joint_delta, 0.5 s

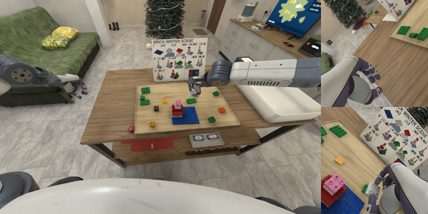R joints 111 42 -120 111 65 -48 63, 569 -130 945, 0 -1 -100, 94 33 0, 16, tips 17 25 107, 17 67 108, 6 45 62, -10 43 56, -22 42 51. L joints 62 95 -59 116 84 -56 15, 469 429 991, 0 0 -100, -99 17 0, 16, tips 15 -31 124, 24 -62 126, 6 -62 125, -10 -40 66, -22 -39 60. Torso joints 659. Base. Head 5 51. Camera 125 6 1365, 62 6 -78, 9 -100 0

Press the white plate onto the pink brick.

R474385522558410362781485t500506497i501492497m500500500r500500500l500500500 L501500501501500499501499t500500500i500500500m500499501r500500500l500499500 B500500500
